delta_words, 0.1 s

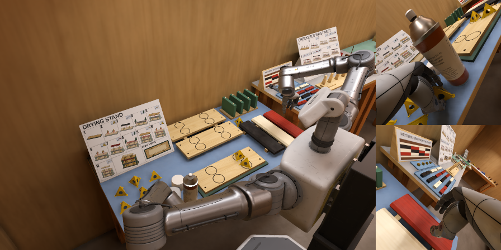R 559 932 1322, 0 100 0, 74 0 68, 40, tips 14 23 134, 26 79 135, 7 79 135, -11 44 71. L -59 1063 768, -3 99 14, 8 14 -99, 35, tips 14 -25 134, 26 -76 136, 7 -76 135, -11 -43 71. Base. Camera 1085, 0 62 78, 100 1 0

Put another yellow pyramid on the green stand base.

R right 0t500499500m500499500r500500500 L right 0 close 14t502491500i500505500m500506500r500500500 B500500500
